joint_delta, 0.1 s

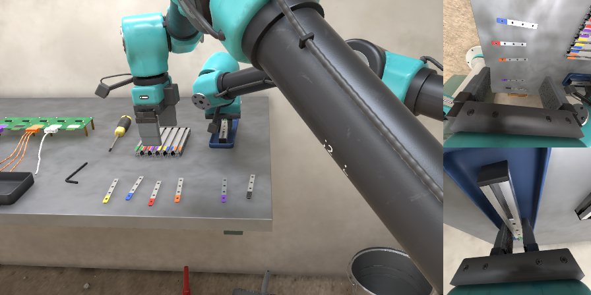R joints -10 79 36 -46 59 69, 916 -154 26, 32 -27 -91, 64 77 -1, 20. L joints -14 54 68 -18 66 -115, 755 126 139, -4 -5 -100, 68 -74 1, 91. Camera 38 476 463, 74 -52 -42, -59 -81 -4

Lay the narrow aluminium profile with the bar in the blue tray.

R500501501497499502480 L500500500500500500503
